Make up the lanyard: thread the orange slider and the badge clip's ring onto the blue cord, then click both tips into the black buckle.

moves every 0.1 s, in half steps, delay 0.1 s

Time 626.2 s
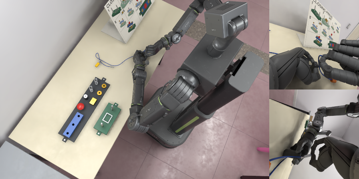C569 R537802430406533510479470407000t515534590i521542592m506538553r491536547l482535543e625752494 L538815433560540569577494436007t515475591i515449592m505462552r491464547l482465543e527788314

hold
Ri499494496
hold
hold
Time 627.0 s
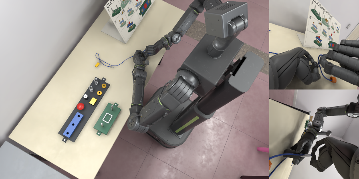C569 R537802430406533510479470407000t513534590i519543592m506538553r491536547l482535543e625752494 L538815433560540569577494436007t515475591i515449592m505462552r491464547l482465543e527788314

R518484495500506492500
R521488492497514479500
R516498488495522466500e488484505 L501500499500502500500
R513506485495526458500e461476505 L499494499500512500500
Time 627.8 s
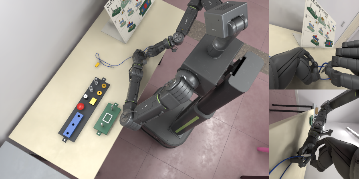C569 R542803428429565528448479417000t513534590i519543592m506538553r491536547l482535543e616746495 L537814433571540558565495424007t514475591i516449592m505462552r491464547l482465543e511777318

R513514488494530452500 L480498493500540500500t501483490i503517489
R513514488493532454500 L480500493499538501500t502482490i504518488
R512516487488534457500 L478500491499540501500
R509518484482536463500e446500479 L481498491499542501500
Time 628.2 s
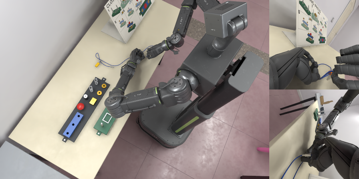C569 R544806426456582535430492429000t513534590i519543592m506538553r491536547l482535543e605743493 L535814431582539541547495412007t514475591i515449592m505462552r491464547l482465543e495756333

R507518483477540469500 L483498493497542503500
R505520483473542476500 L488502495497534503500
R505520483471544482500 L493504496499526501500
R505522483471544485500 L497508497499516501500t501484491i503516489
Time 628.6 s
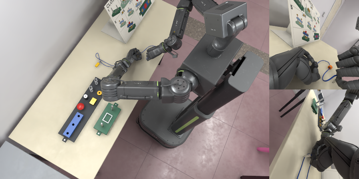C569 R546810424478593530414496449000t513534590i519543592m506538553r491536547l482535543e600747490 L532814430589540523528495404007t514475591i515449592m505462552r491464547l482465543e491745346

R503522481471544488500 L500508497t501489494i503512493
R503522481470544489500e501540484 Lt500492496i501509495
R503522481470544489500
R503522484470544489500
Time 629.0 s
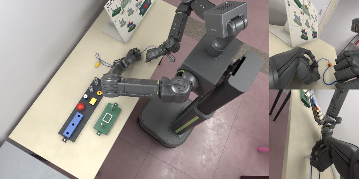C569 R547814420492598516403496475000t513534590i519543592m506538553r491536547l482535543e600754487 L532815429589541520524494403007t514475590i516449592m505462552r491464547l482465543e491744348

R503524484471544490500 Lt501490496i501511494
R502528483475536491500 L501502499500500500500t501488495i503513493
R500532482481526494500 Lt501487493i503515491
R502528483490516496500t501504498i498496497 Lt501485492i502516490
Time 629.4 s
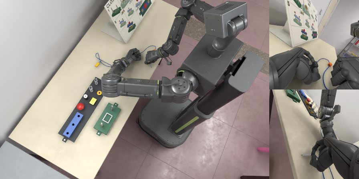C569 R547818417499600504400499495000t513534590i519543592m506538553r491536547l482535543e602760485 L532815429589541520524494403007t514475590i518449592m505462552r491464547l482465543e491744348

R502522486m500500501l500500501 Lt501489495i498511493
R501514490t502504498i499495497r500500501 Lt502488495i500512493
Rl500499501 Lt502486493i502514491
Rt503505498 L503500500t502484492i503516490
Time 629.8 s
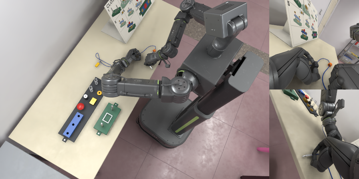C569 R547822415501600500400501501000t512534590i516543592m506538553r491536548l481535543e602764483 L532815429589541520524494403007t514475591i515449592m505462552r491464547l482465543e491744348

Lt502486493i503515491
Rr500500499 Lt501491496i499510494
Lt501492496i500509495
Lt501490495i502511494
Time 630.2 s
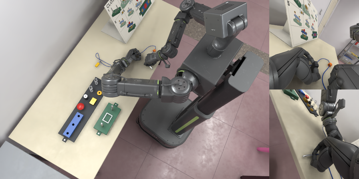C569 R547822415500600500400500500000t512534590i516543592m506538553r491536548l481534544e602764483 L532815430589541520524494403007t515475591i515449592m505462552r491464547l482465543e491744348

Rl501501499 Lt501492496i502509495
hold
Ri501494496m500500499
Rt503504498i501496497m500499500
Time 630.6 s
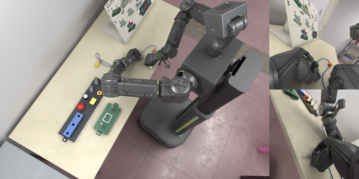C569 R547822415500600500400500500000t512534590i516543592m506538553r491536547l482535543e602764483 L532815430589541520524494403007t515475590i515449592m505462552r491464547l482465543e491744348

Rt503499499i500501498m500498503r500499503l500499502
Rt503494500i499508499m500499507r501497505l500499504
Rt503492501i499510500m500500508r500499504l500498504
Rt501493501r500500503
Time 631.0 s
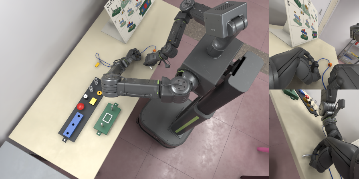C569 R547822415500600501400500500001t514529590i515549591m506536559r492534551l482534546e602764483 L532815430589541520524494403007t515475590i515449592m505462552r491464547l482465543e491744348

Rm500500502r500500502
Rt500499500i500501500m500500501l500500501
Rr500500502l500500501
Rr500500502l500500501
Rl501500501
Rr500500501l501500501
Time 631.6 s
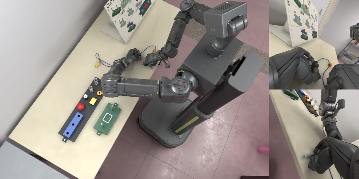C569 R547822415500600500400500500006t515526591i515553592m506536562r492534555l482533548e602764483 L532815430589541520524494403007t515475590i515449592m505462552r491464547l482465543e491744348

Rl500500501
R503496500500494500500l500500501
R503492500500484500500
R501492499499472501500e500468518
R500494500499460501500
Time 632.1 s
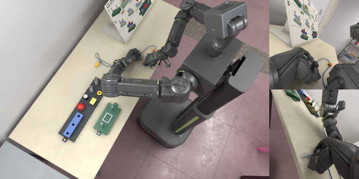C569 R547822415500600501400500495006t515526591i515553592m506536562r492534555l482533549e602763483 L532815430589541520524494403007t515475590i515449592m505462552r491464547l482465543e491744348

R499498499500454500500
R499500499500452500500
R499500499500450500500
R500500500497450500500
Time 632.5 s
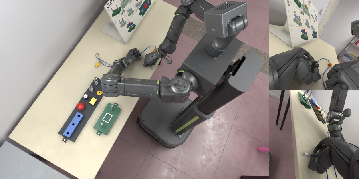C569 R547821415500600501406500465006t515526591i515553592m506536562r492534555l482533550e601755487 L532815430589541520524494403007t515475590i515449592m505462552r491464547l482465543e491744348

R500500500497452500500e479446511
R499500499499454501500
R499498499500462500500
R500498500500474500500
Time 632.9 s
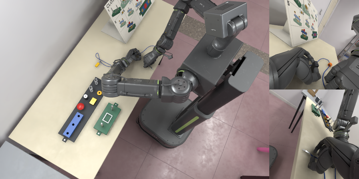C569 R546822415500600500419499441006t515526591i515553592m506536562r492534555l482533550e597746489 L532815430589541520524494403007t515475590i515449592m505462552r491464547l482465543e491744348

R500498500500484500500
hold
hold
hold
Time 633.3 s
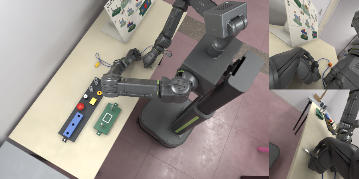C569 R546821415500600500424499435006t515526591i515553592m506536562r492534555l482533550e596744489 L532815430589541520524494403007t515475590i515449592m505462552r491464547l482465543e491744348

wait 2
R503500497
R504500496 L501500499t499492497
R504502496
R504502496
R504502496 Lt500491497i501510494
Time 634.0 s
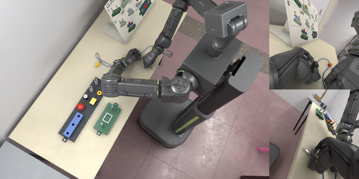C569 R546822414500600500424500436006t515526591i515553592m506536562r492534555l482533550e596744489 L532815429589541520524494403007t515475591i515449592m505462552r491464547l482465543e491744348

R503502497 Lt501489495i502512492
R503502497 L501502499t501487494i503514492
R503502500 Lt501485493i503515491
Lt502483491i504516489
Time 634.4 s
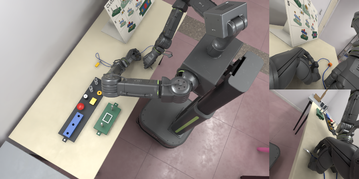C569 R547822414500600500424500436006t515526591i515553592m506536562r492534555l482533550e596745489 L532815429589541520524494403007t514476591i515449592m505462552r491464547l482465543e491744348

Lt502482491i504518488
R501500499
hold
Lt502481490
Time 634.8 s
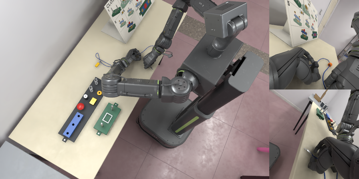C569 R547822414500600500424499436006t515526591i515553591m506536562r492534555l482533550e596745489 L532815429589541520524494403007t515475591i515449592m505462552r491464547l482465543e491744348

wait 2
Rt500504500i500495500
hold
Rt500504500
Rt500503500i501495500
hold
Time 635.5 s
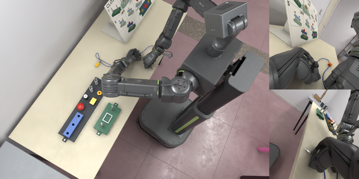C569 R547822414500600500424499436000t515530591i515548591m506536562r492534555l482533550e596745489 L532815429589541520524494403007t515475591i515449592m505462552r491464547l482465543e491744348

Rt500503500i501495500
Rt500504500i500496500
Ri500496500
Rt500504500i500496499
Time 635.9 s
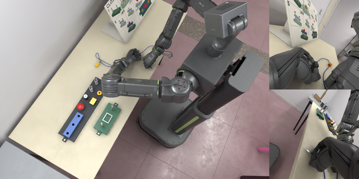C569 R547822414500600500424499436000t515532591i516544592m506536562r492534555l482533550e596745489 L532815429589541520524494403007t515475591i515449592m505462552r491464547l482465543e491744348

Rt500505499i501495498
Rt500504499i500499499
Rt501504497i501496497
Rt501506496i501494496m500500498r500500498l500500498
